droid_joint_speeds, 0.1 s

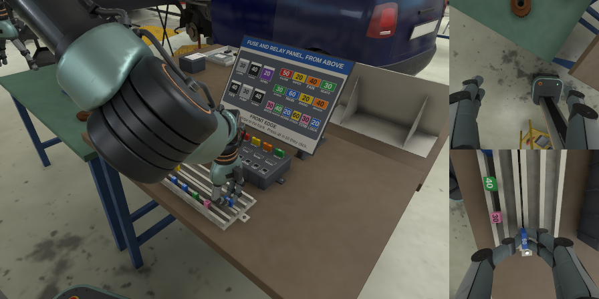R joints -33 52 98 44 -58 35, 279 -487 900, 8 -4 -100, 90 -43 9, 2, tips 0 -10 144, 12 9 146, -12 9 146. L joints 23 21 91 21 -114 91, 514 360 1084, 0 0 -100, 0 -100 0, 126, tips 0 75 145, 12 -74 147, -12 -74 147. Torso joints 931. Base. Camera -226 -625 1442, 78 23 -59, 29 -96 1

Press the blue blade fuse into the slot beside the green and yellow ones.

[-0.17, 0.38, 0.24, 0.20, 0.04, 0.29, 1.00, 0.000, 0.000, 0.000, 0.000, 0.000, 0.000, 0.000, 0.000, 0.000, 0.00, 0.00, 0.00, 0.00, 0.00, 0.00, 0.00, 0.000, 0.000, 0.000, 0.000, 0.000, 0.000, 0.000, 0.000, 0.000, 0.000, 0.000, 0.000, 0.00]
